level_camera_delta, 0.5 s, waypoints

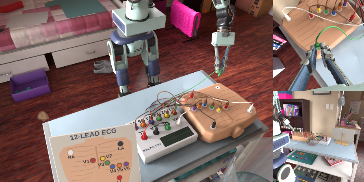R 428 680 872, -4 81 -58, -100 -4 1, 13. Base. Camera 860, 0 69 72, 100 0 0

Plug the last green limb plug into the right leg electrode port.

R504536483494497500487 B500500500
